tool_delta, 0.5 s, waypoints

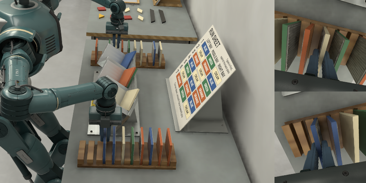R -54 888 1075, 0 100 0, 100 0 4, 9. L -49 887 1817, 0 100 0, -100 0 -4, 9. Base. Camera 982, 4 54 84, 100 -7 0

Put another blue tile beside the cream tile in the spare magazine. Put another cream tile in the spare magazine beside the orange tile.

R504503422502502500491 L508498420499503500491 B500500500
